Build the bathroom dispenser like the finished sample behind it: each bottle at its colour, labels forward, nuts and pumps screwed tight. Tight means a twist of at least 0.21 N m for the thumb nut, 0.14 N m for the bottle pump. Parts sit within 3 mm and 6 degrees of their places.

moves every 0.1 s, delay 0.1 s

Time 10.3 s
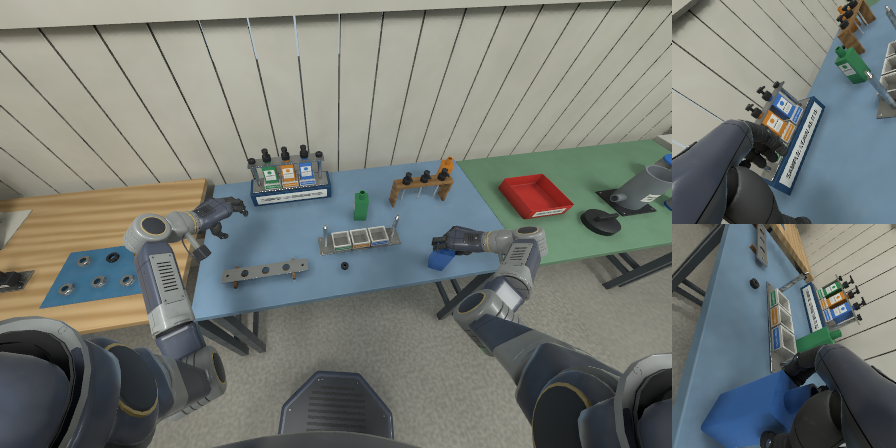C553 R592676355492594534405483526047t515514624i523576625m507576625r490540560l479540554e572619281 L425643359505594534444531423069t515495624i521411626m504410625r488410622l472408608e435631260

Rr500501497l500500498
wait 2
R500492499500504500500r500501498l500501498
R499486499500509500500
R499489498500514500500
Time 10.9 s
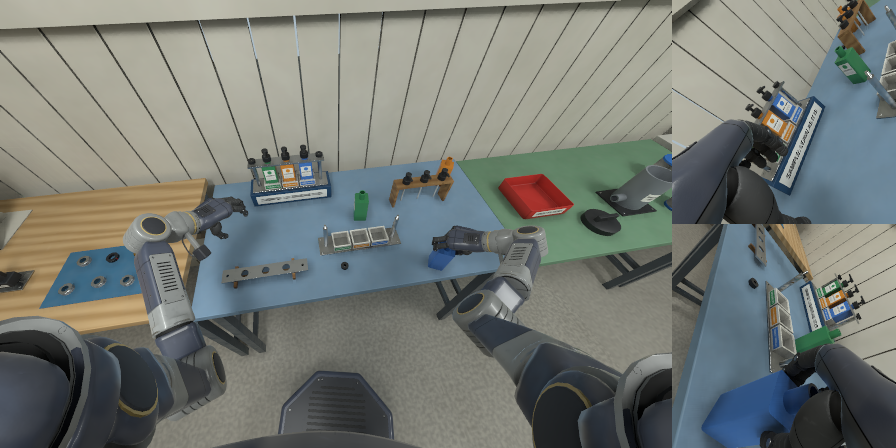C553 R592674355493594534406483530047t515514624i523576625m507576625r490541557l479540552e569620280 L425643359505594534444531423069t515495624i521411626m504410625r488410622l472408608e435631260

R499496499500517500500t502534491r499501499l500501499
R499499499501518500500
R499499499501519500500
R499499499500519500500
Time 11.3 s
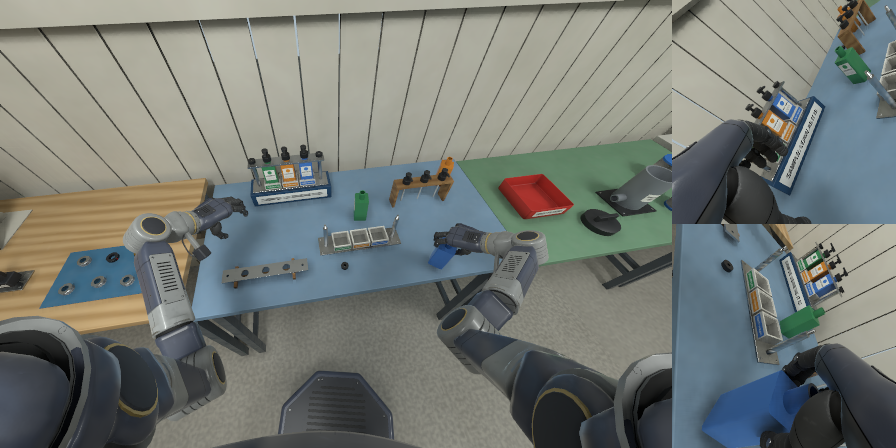C553 R592672355502594535417483553047t515514624i523576625m507576625r490542556l478542551e561626272 L425643359505594534444531423069t515495624i521411626m504410625r488410622l472408608e435631260

R498499499500519500500
R499499499500519500500e483507484
R499500499500518500500
R499500500500518500500
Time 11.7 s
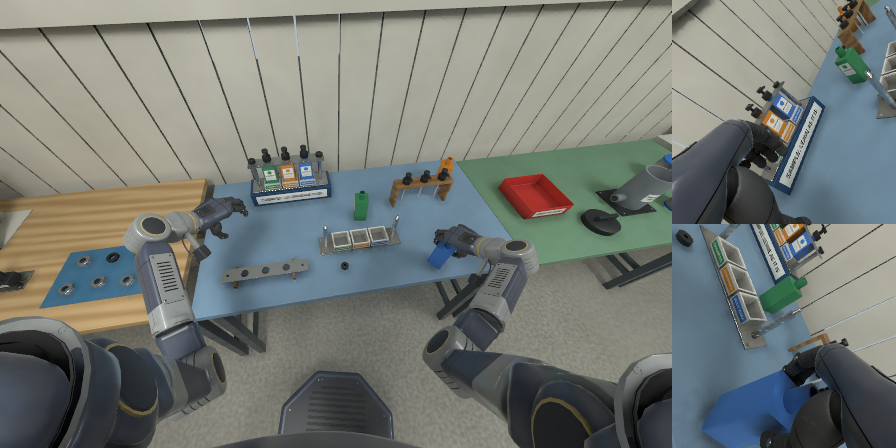C553 R592672355512594532436483575047t515514624i523576625m507576625r489542556l478542551e554630265 L425643359505594534444531423069t515495624i521411626m504410625r488410622l472408608e435631260

R499499500500519500500
R499499500500519499500
R498499499500519499500
R498499499500519500500
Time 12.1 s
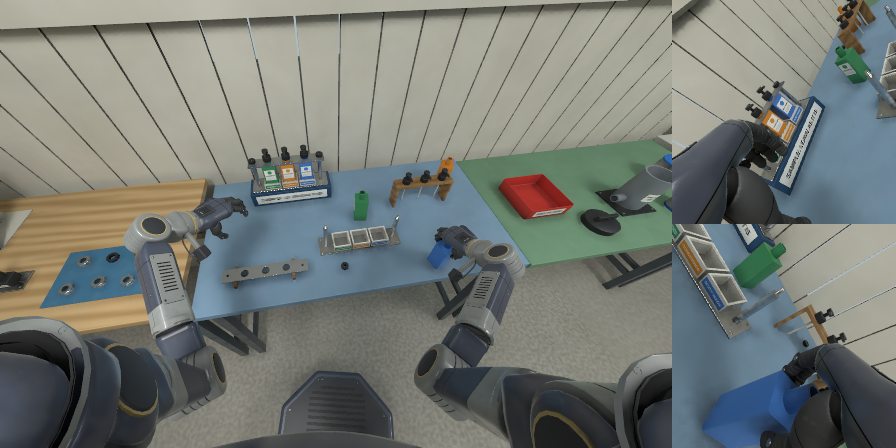C553 R592672355520594527457483589047t515514624i523576625m507576625r489542556l478542551e551631258 L425644359506594534444531423069t515495624i521411626m504410625r488410622l472408608e435631260

R499500500500518500500
R500500500500518500500
R500499500500519500500
R499499500500519500500
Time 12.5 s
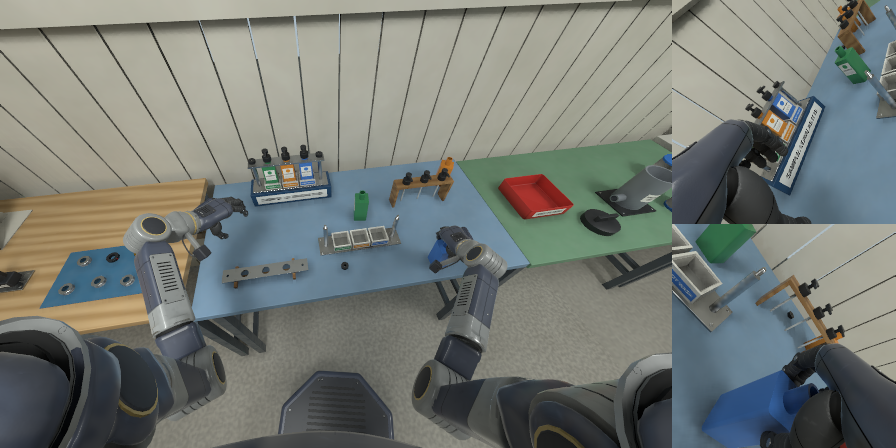C553 R592672355527594520484484597047t515514624i523576625m507576625r489542556l478542551e548633253 L425644359506594534444531423069t515495624i521411626m504410625r488410622l472408608e436631260

R499499500500519500500
R499499500500519500500
R499499500500519500500
R500500500500519500500
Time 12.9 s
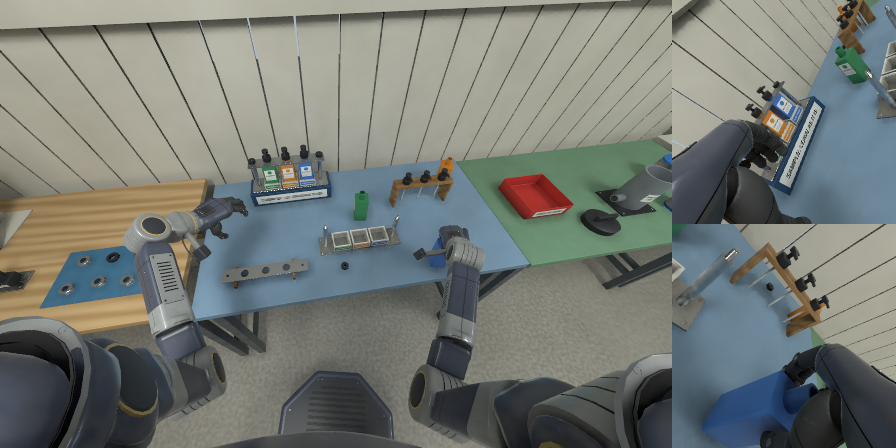C553 R592672356532594511512484598047t515514624i523576625m507576625r489542556l478542551e546633252 L425644359506594534444531423069t515495624i521411626m504410625r488410622l472408608e436631260

R500500500500519500500
R500499500500519500500
R500499500500519500500e485493518
R501499500499519500500
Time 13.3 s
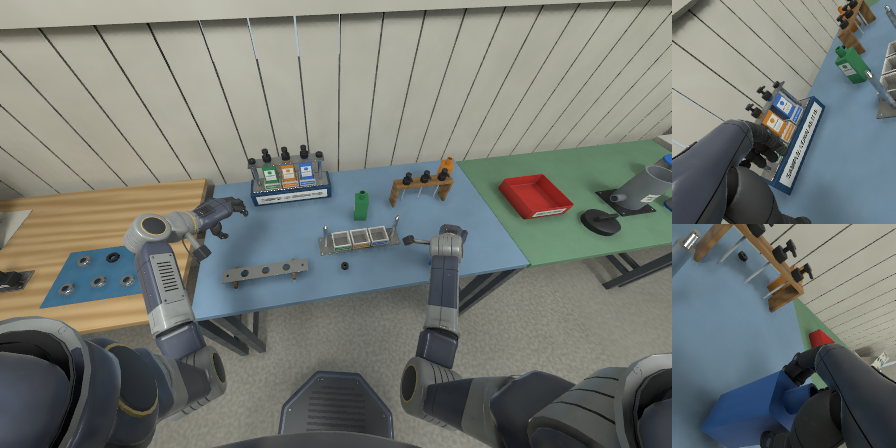C553 R592672356534594502540484590047t515514624i523576625m507576625r489542556l478542551e542631256 L425644359506594534444531423069t515495624i521411626m504410625r488410622l472408608e436631260

R500499500499519500500
R500499500500519500500
R501499500500518500500
R501499499500515500500
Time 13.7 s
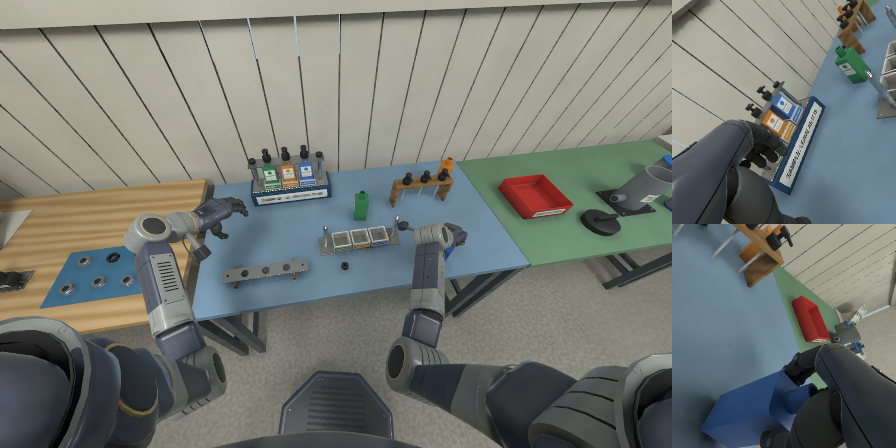C553 R592672356533594491564485575047t515514624i523576625m507576625r489542556l478542551e537628264 L425644359506594534444531423069t515495624i521411626m504410625r488410622l472408608e436631260

R501499499500511500500
R501499499500506500500
hold
hold
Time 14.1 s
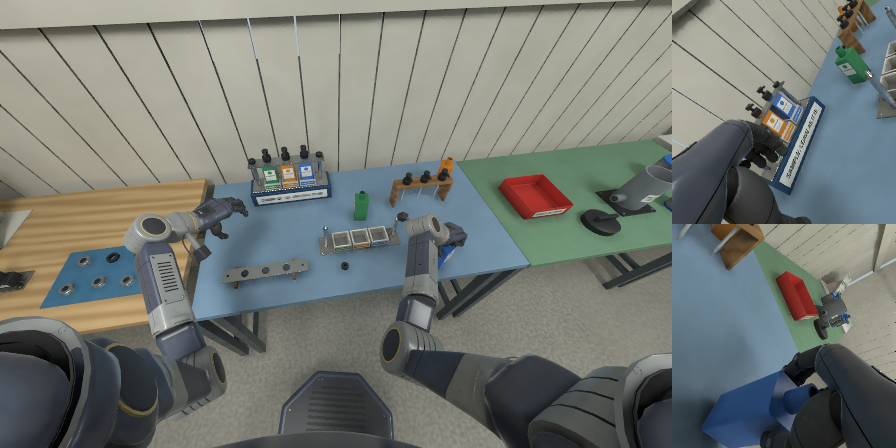C553 R592672355531594486576485563047t515514624i523576625m507576625r489542556l478542551e535625270 L425644359506594534444531423069t515495624i521411626m504410625r488410622l472408608e436631260

hold
hold
R500500499
hold
R501500499
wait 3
R502503498502500502500
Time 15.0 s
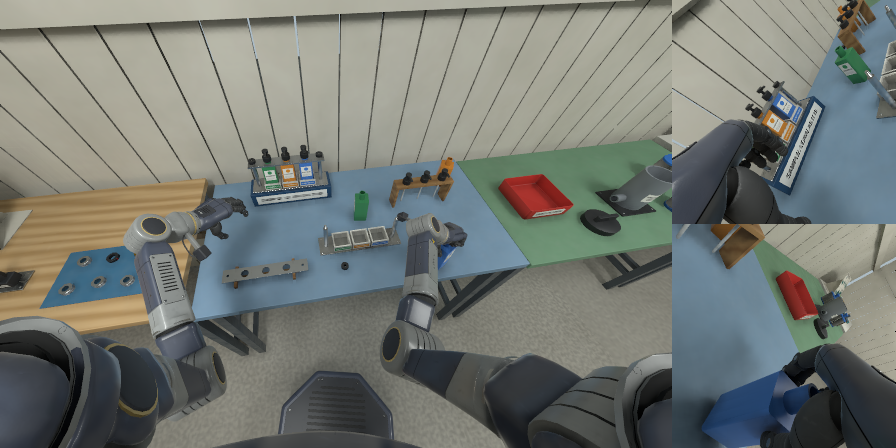C553 R592672355531594486576485563047t515514624i523576625m507576625r489542556l478542551e535625270 L425644359506594534444531423069t515495624i521411626m504410625r488410622l472408608e436631260

R504507496503499503500
R503508497502499502500
R501507498501500501500
R500504499
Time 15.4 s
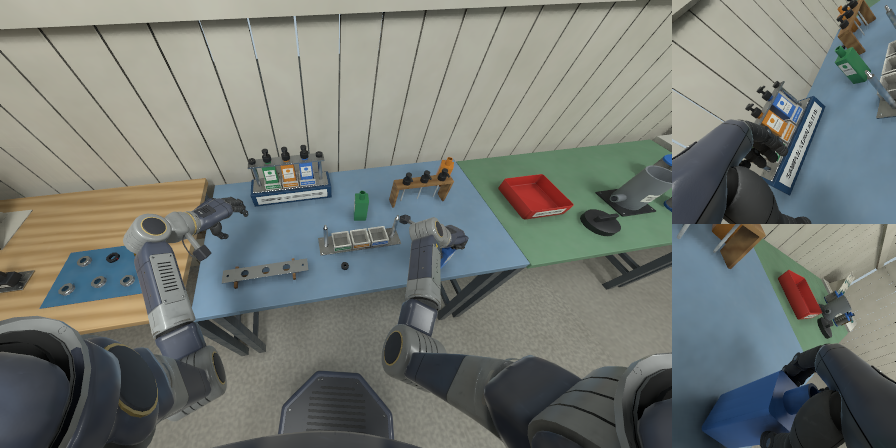C553 R593675355528595489576485563047t515514624i523576625m507576625r489542556l478542551e536626268 L425644359506594534444531423069t515495624i521411626m504410625r488410622l472408608e436631260

hold
hold
Rt502526495i500487498m499488498
Rt500509499i500496499m500496499
Rt500499500i500501500m500501500
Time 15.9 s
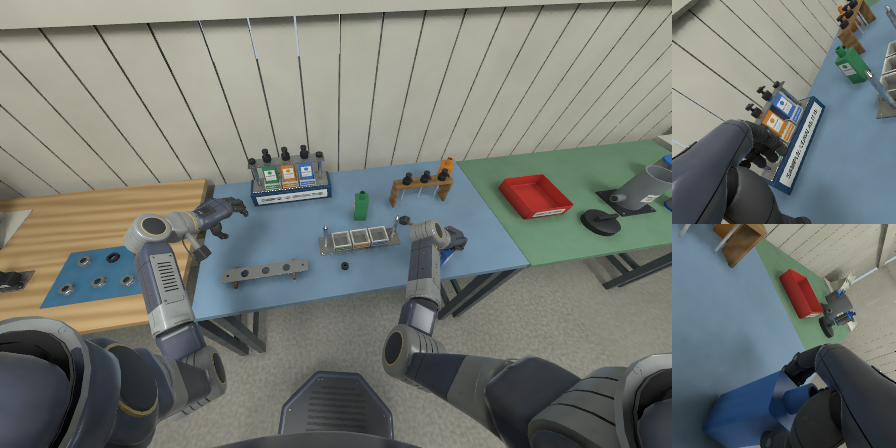C553 R593676355528595489576485563047t515514624i524576625m506576625r489542556l478542551e536626268 L425644359506594534444531423069t515495624i521411626m504410625r488410622l472408608e436631260

Rt500498500i499502500m500502500
Rt500497500i499503500m500503500
Rt500497500i500504500m500504500
Rt500492500i500510500m500510500r500500503l500499504
Rt500494500i500508500m500507500r500499504l500499503
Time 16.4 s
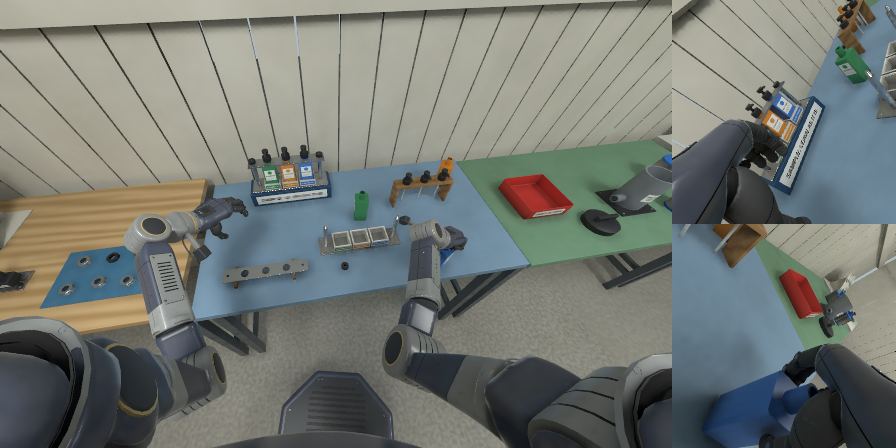C553 R593676355528595489576485563056t515510624i523580625m507581625r489542556l478542551e536626268 L425644359506594534444531423069t515495624i521411626m504410625r488410622l472408608e436631260

Rt500497500i500505500m500505500r500498507l501498506
Rr500499504l500500503
Rt500501500r500501503l500501503
Rr500500502l500500502
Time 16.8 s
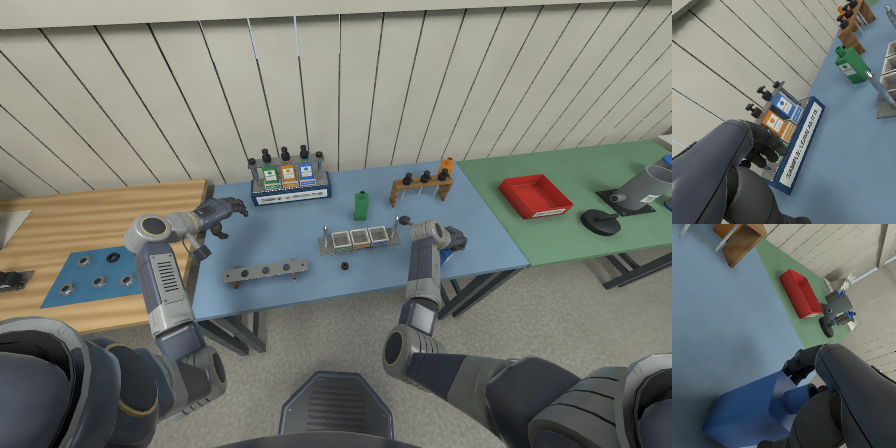C553 R593676355528595489576485563067t515505624i523587625m507587625r490541562l478540556e536626268 L425644359506594534444531423069t515495624i521411626m504410625r488410622l472408608e436631260

Rr500499503
hold
Rl501500501
R500497499t500496500i500505500m500504500l501500501
R497485500t500488500i500513500m500513500
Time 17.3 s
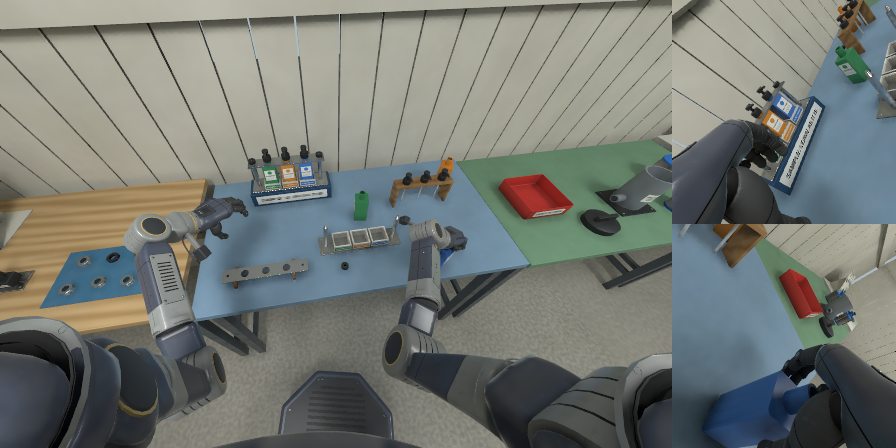C553 R593676355528595489576485563066t515506624i523587625m507587625r490540566l478540558e536626268 L425644359506594534444531423069t515495624i521411626m504410625r488410622l472408608e436631260

R494472501500499500500t500486500i500515500m500515500l500499501
R492466501500496500500t500489499
R493467500501492500500
R497480498502486500500
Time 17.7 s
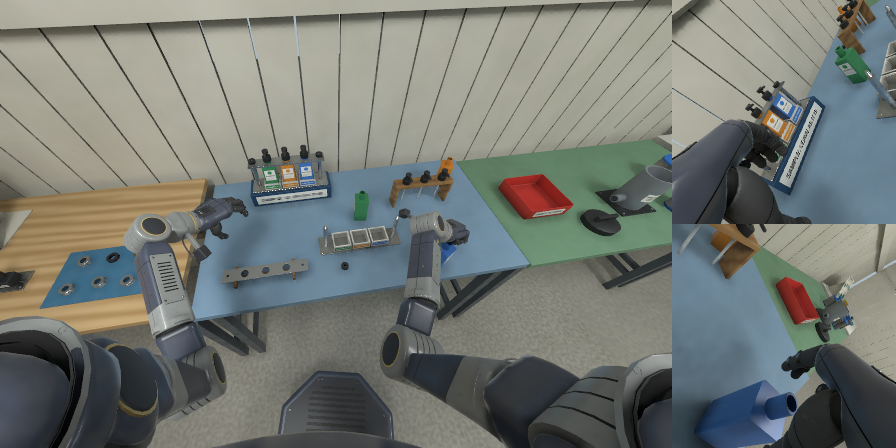C553 R590664356528595491573485566096t515491624i523603625m507602625r490540566l478539559e535626267 L425644359506594534444531423069t515495624i521411626m504410625r488410622l472408608e436631260

R501494495502483499500
R503500495502482499500
R503501496502481500500
R503501496502481501500
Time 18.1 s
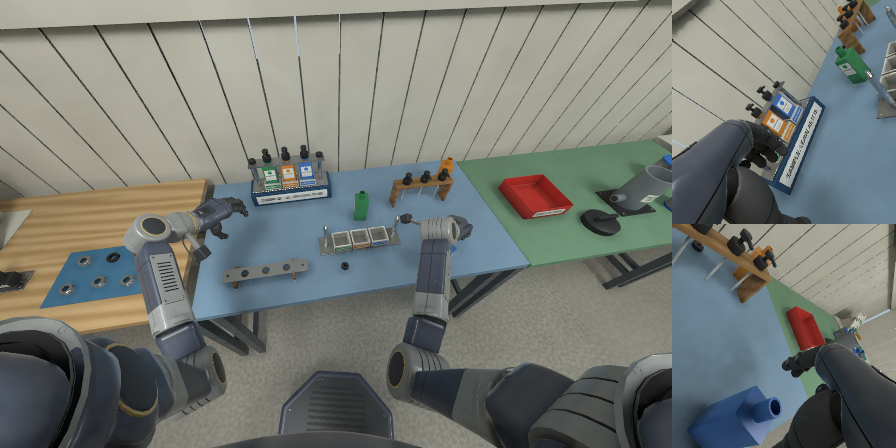C553 R590661355530595501554482582096t515491624i523603625m507603625r490540566l478539560e539630258 L425644359506594534444531423069t515495624i521411626m504410625r488410622l472408608e436631260

R502501496502481501500
R502501495502481501500
R502501495503482501500
R502501496503482501500
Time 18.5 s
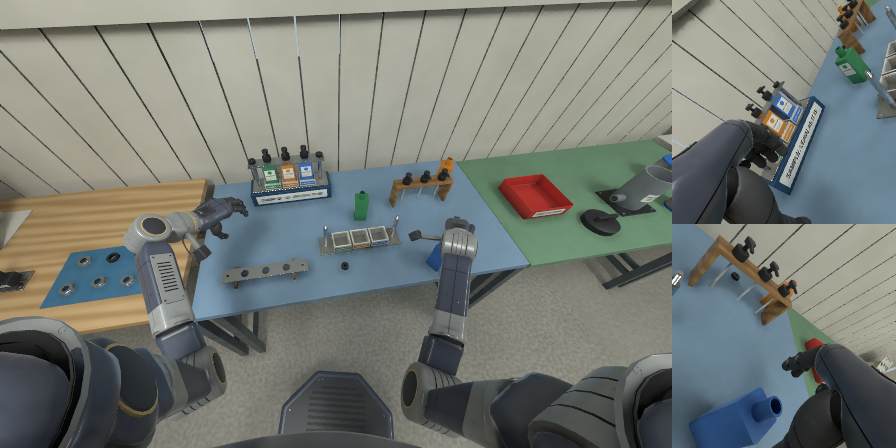C553 R591662354528595510531481593096t515491624i523603625m507603625r490540566l478539560e544632252 L425644359506594534444531423069t515495624i521411626m504410625r488410622l472408608e436631260

R502501497502481501500
R502501497502481501500
R502502496502481501500
R502502496502481501500
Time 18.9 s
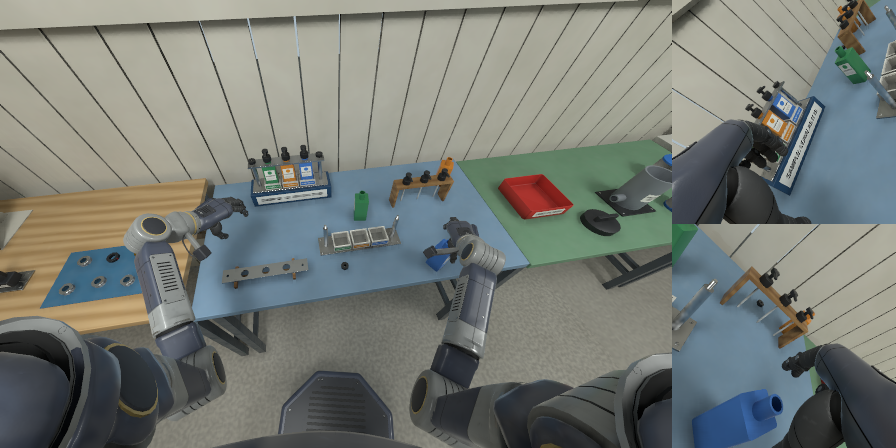C553 R591662353522595521504478597096t515491624i523603625m507603625r490540566l478539560e547633250 L425644360506594534444531423069t515495624i521411626m504410625r488410622l472408608e436631260

R502501497502481501500
R502500497502481501500
R502501497502481501500
R502502496502481501500
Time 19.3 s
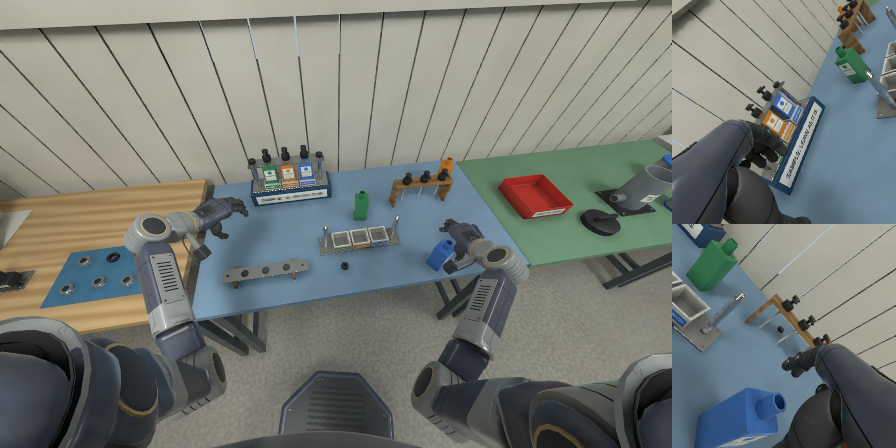C553 R592663353514595529477475594096t515491624i523603625m507603625r490540566l478539560e549632253 L425644360506594534444531423069t515495624i521411626m504410625r488410622l472408608e436631260

R503502496502481501500e505495524
R503502497502481501500
R503502497502482502500
R503502497501486502500
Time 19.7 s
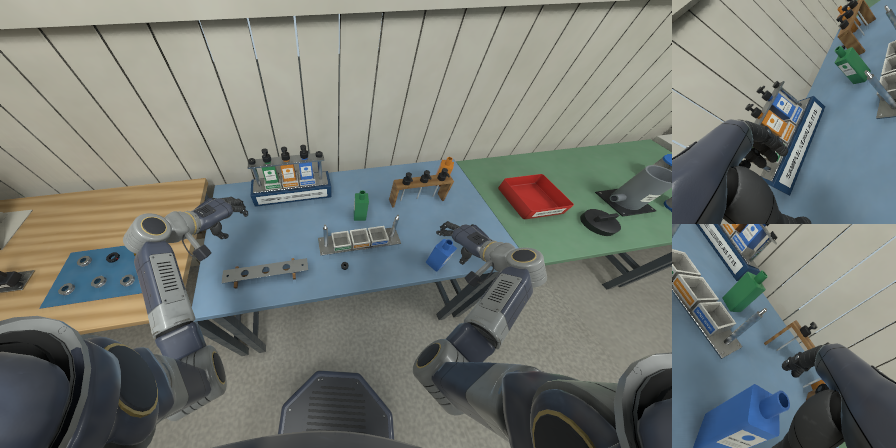C553 R592664352503594534451471582096t515491624i523603625m507603625r490540566l478539560e551630263 L425644359506594534444531423069t515495624i521411626m504410625r488410622l472408608e435631260

R502502497500490501500
R501501497500494500500
hold
hold
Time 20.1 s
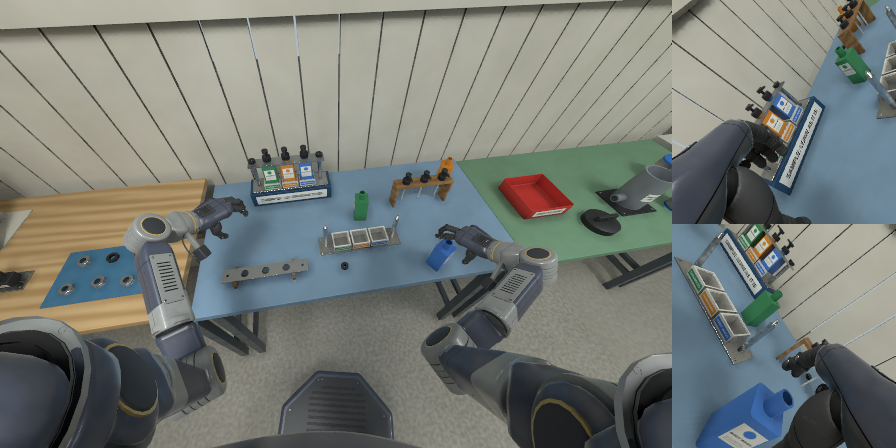C553 R593665351495593535438469573096t515491624i523603625m507603625r490540566l478539560e555628268 L425643359505594534444531423069t515495624i521411626m504410625r488410622l472408608e435631260

hold
R499507503t500511501i500493500m500491500
R498515506t500514501i500489500m500488500
R498517506t500513500i500490499m500488500
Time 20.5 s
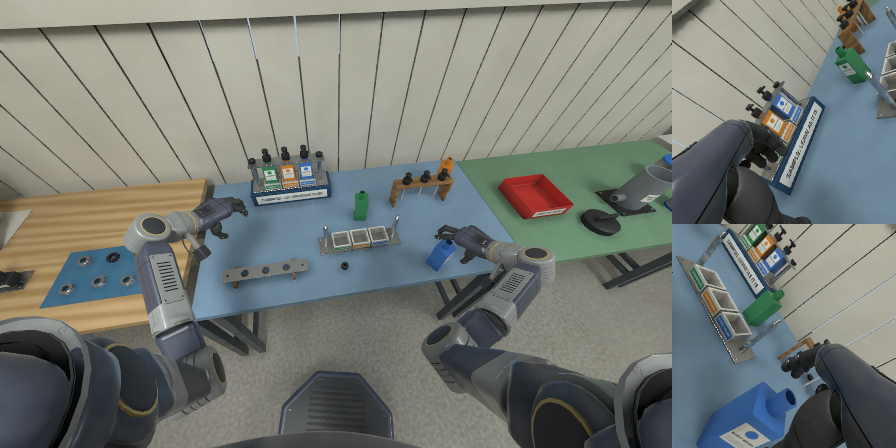C553 R593667352495593535438470573087t515496625i523598626m507598625r490540566l478539560e556628269 L425643359506594534444531423069t515495624i521411626m504410625r488410622l472408608e436631260

R499517506t500510499i500490499m500488500
R499517506t500511500i500488500m500488500
R499515505t500514500i500486500m500488500
R500508502t500512500i500487500m500488500
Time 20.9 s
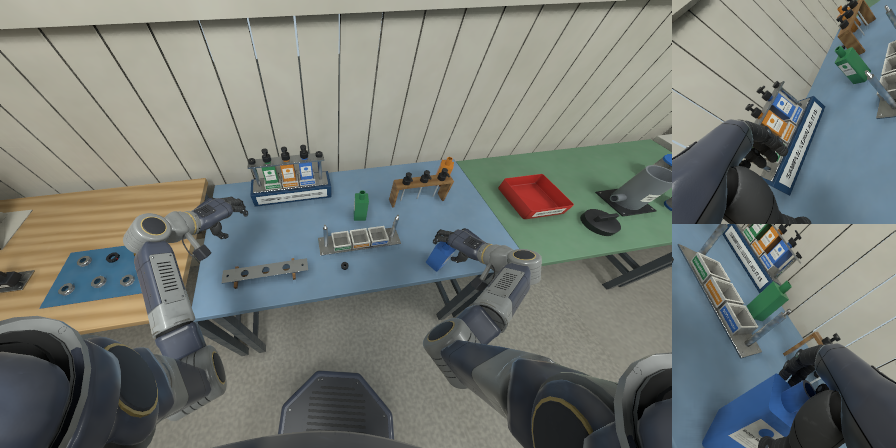C553 R592675355495593535438470573057t515511624i523584625m507582625r490540566l478539560e557627270 L425644359506594534444531423069t515495624i521411626m504410625r488410622l472408608e435631260

Rt500505500i500499500m500498500
Rt501517498i500494500m499493498r500501498l501501498
Rt502530493i499489498m499488496r500500497
R500501499t503532492i499486498m499485496l501501497
Rt503533491i499482497m500481495r500500497
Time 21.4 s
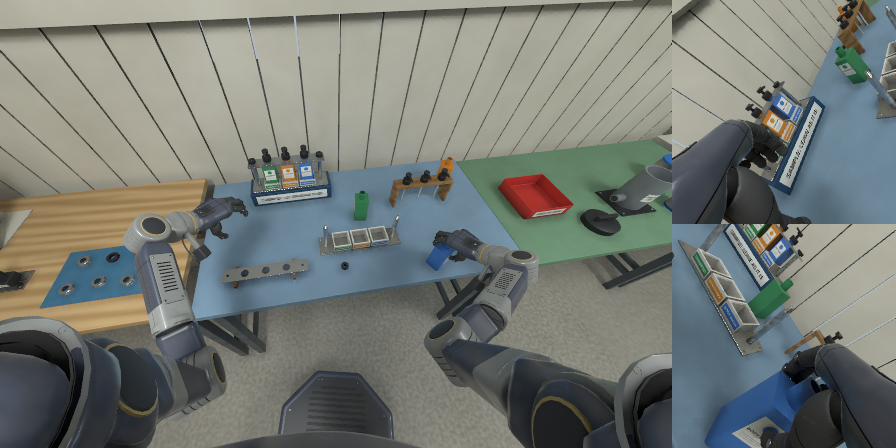C553 R592676355496593535438470573050t514515624i524580625m506580625r490541564l479540558e557627271 L425644359506594534444531423069t515495624i521411626m504410625r488410622l472408608e436631260

Rr500500497l501500498
Rl500500498
Rr500500497l500500498
hold
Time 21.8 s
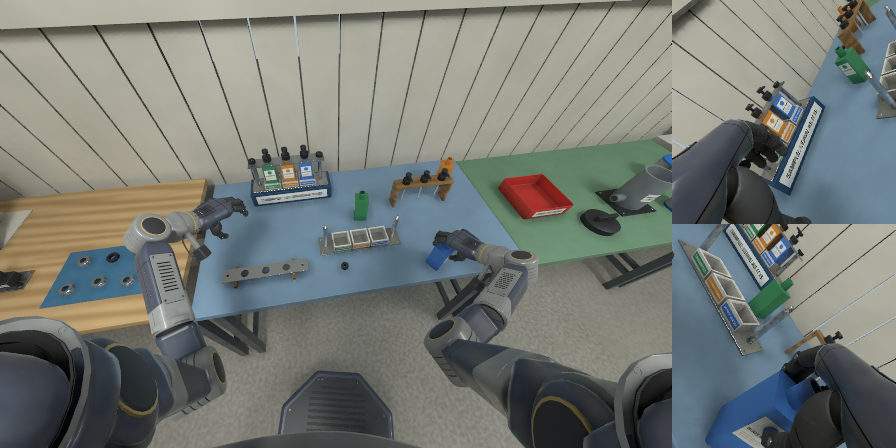C553 R592676355496594535438470573048t514516624i524579625m507580625r490540560l479540554e557627271 L425644360506594534444531423069t515495624i521411626m504410625r488410622l472408608e436631260

Rt504533491i498483497r500501497l500501498
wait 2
R497486500500501501500r500501498l500501498
R494470502
R488458505500502500500
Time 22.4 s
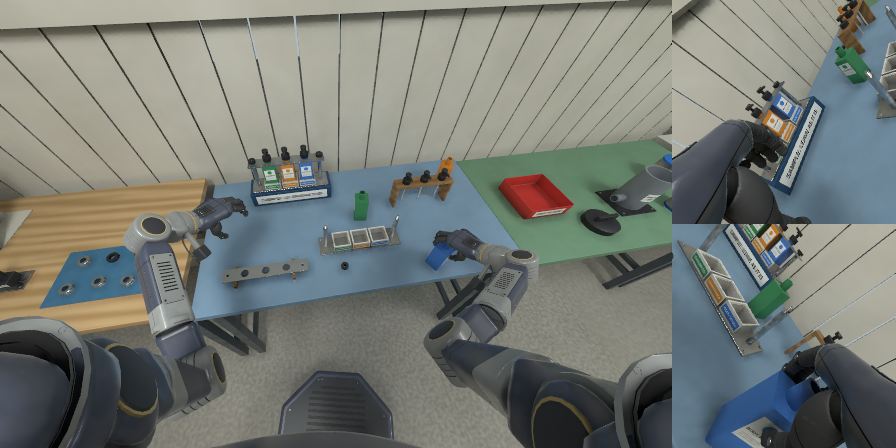C553 R592674355496594535439470573048t515516624i524579625m507579625r490541557l478541552e556627271 L425644359505594534444531423069t515495624i521411626m504410625r488410622l472408608e435631260

R482452508500503500500r500502499
R479450510500504500500
R477451511500505500500e488497506
R473455514500506500500
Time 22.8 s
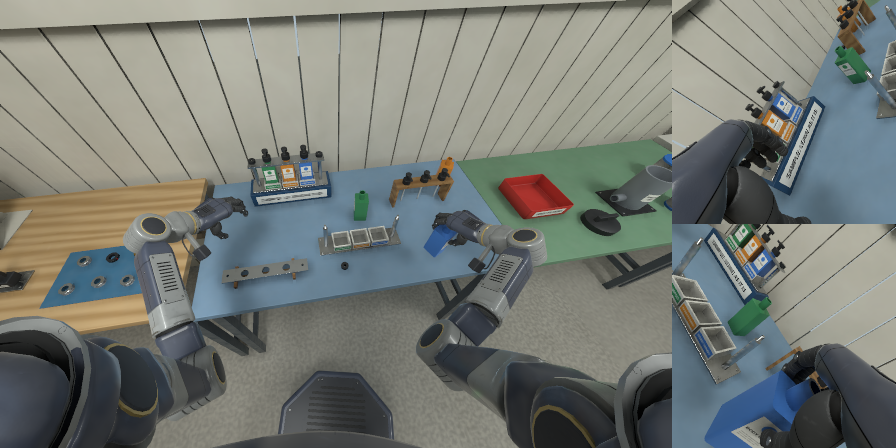C553 R585654359497594535442470576048t516516624i524579625m507579625r490543556l478542551e553628270 L425643359505594534444531423069t515495624i521411626m504410625r488410622l472408608e435631260

R468461517499507500500
R462470519499509500500
R457478522500511500500
R453488523499512499500
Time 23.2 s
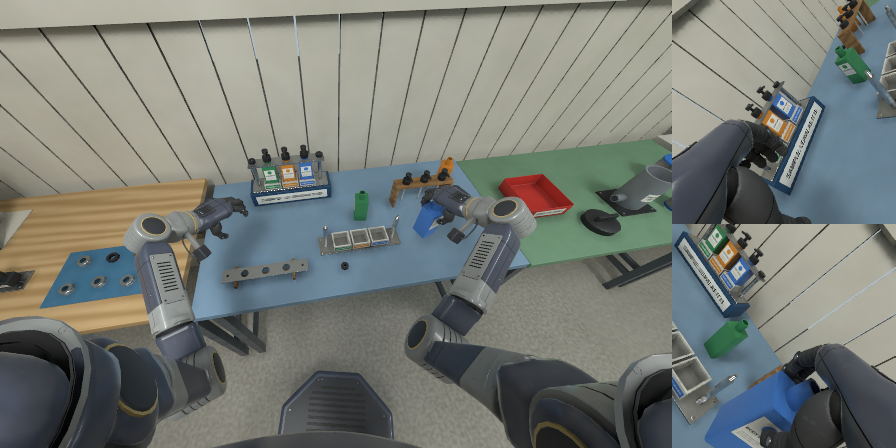C553 R569636368502594533453472584048t516516625i524579625m507579625r490543556l478542551e545626272 L425644359505594534444531423069t515495624i521411626m504410625r488410622l472408608e435631260

R452496524499513499500
R453507524500513500500
R458518521500513500500e480496499
R470533515499511500500
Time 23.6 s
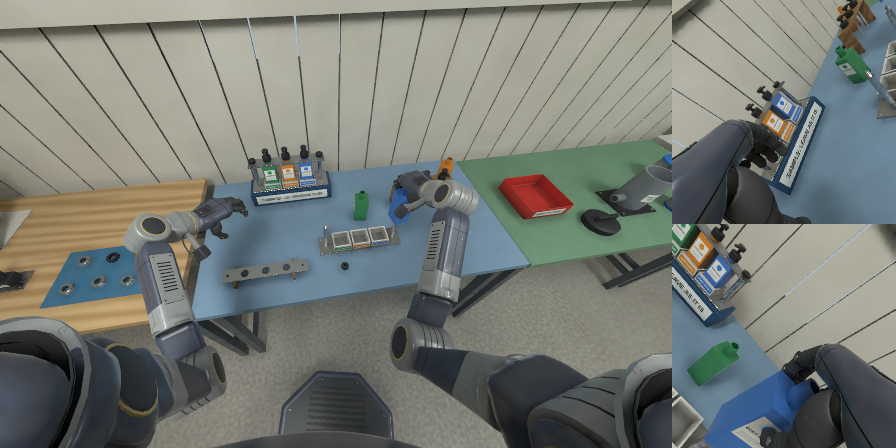C553 R548637379510595531470473592048t516516625i524579625m507579625r490543556l478542551e537625271 L425644359506594534444531423069t515495624i521411626m504410625r488410622l472408608e436631260

R482544508499508500500
R494547502500506500500
R500543499500504500500
R502532498500502500500
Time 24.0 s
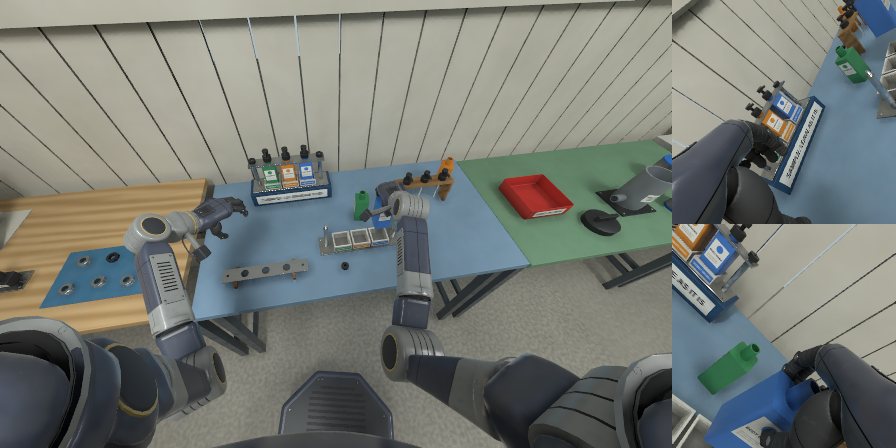C553 R541655383513595528481475595048t516516625i524579625m507579625r490543556l478542551e536626267 L425644359506594534444531423069t515495624i521411626m504410625r488410622l472408608e436631260

R502520499500501500500
R502510498500501500500
hold
hold
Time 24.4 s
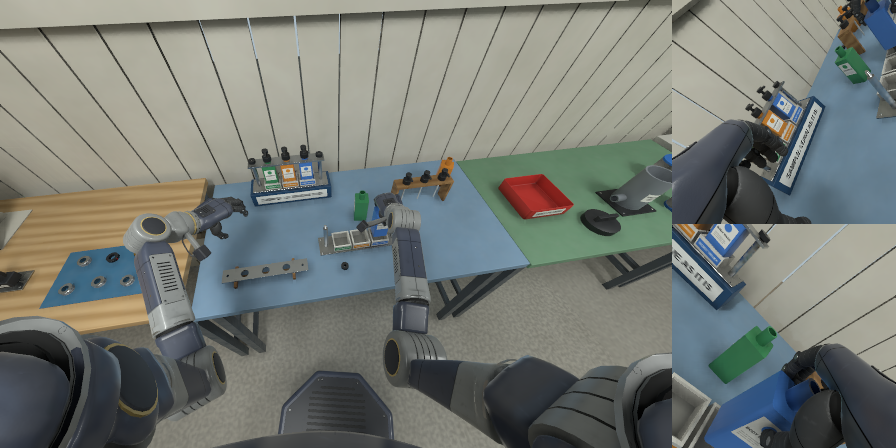C553 R542663383514595528482475595048t516516625i524579625m507579625r490543556l478542551e536627267 L425644359506594534444531423069t515495624i521411626m504410625r488410622l472408608e436631260

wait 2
Rt501533491m499483495
R501502499
R501507499501498499500
R501510498502498499500
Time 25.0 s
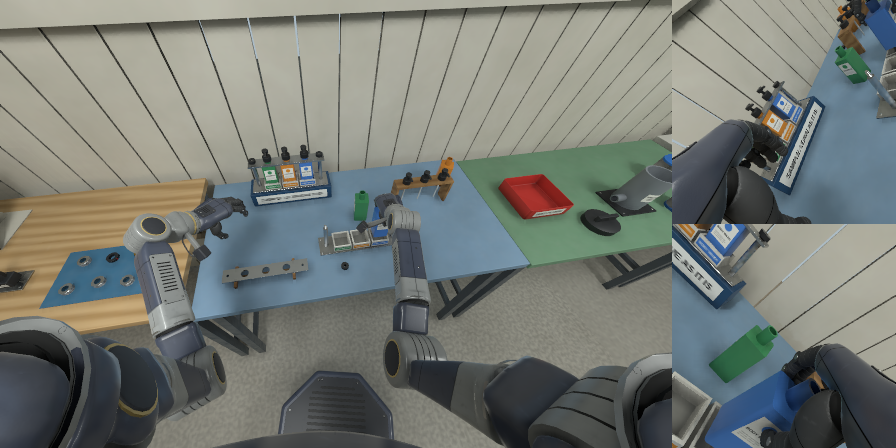C553 R542664383514595528482475595048t515516624i524579625m507579625r490543556l478542551e536627267 L425644359506594534444531423069t515495624i521411626m504410625r488410622l472408608e436631260

R501510498
R501510499
R501512499
R500514499
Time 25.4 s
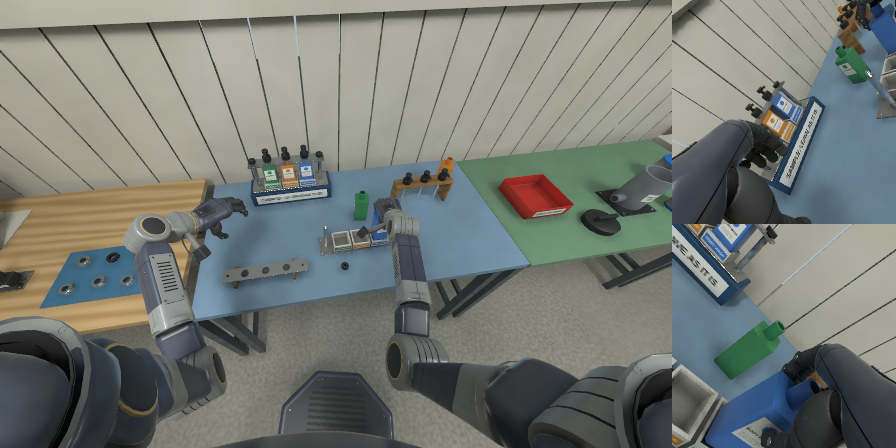C553 R542669383514594530480473594048t515516624i524579625m507579625r490543556l478542551e537627266 L425644359506594534444531423069t515495624i521411626m504410625r488410622l472408608e436631260

R501516499
R501512499
R501505499
hold
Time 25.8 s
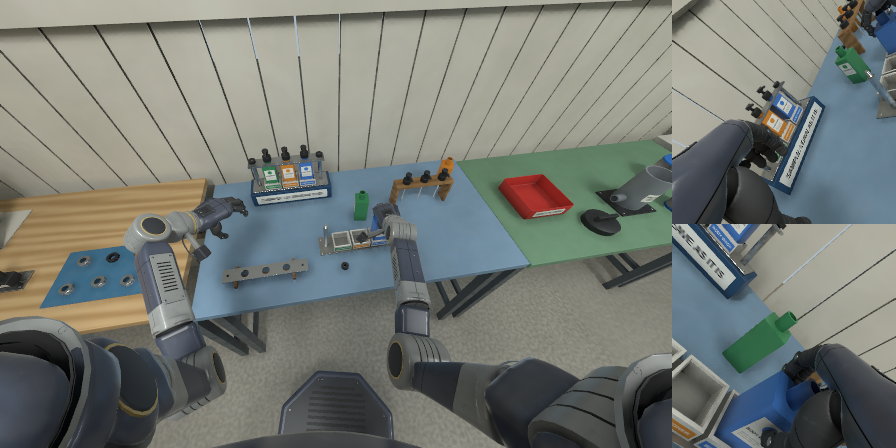C553 R542675383514595529480474594048t515516624i524579625m507579625r490543556l478542551e538627266 L425644359506594534444531423069t515495624i521411626m504410625r488410622l472408608e436631260

hold
R500500499t501518497i499492499m500491498
R500501499t500499500i500499500m500499500
Rt500499500i500502500m500501500
Rt500498500i500503500m500503500
Rt500498500i500504500m500504500
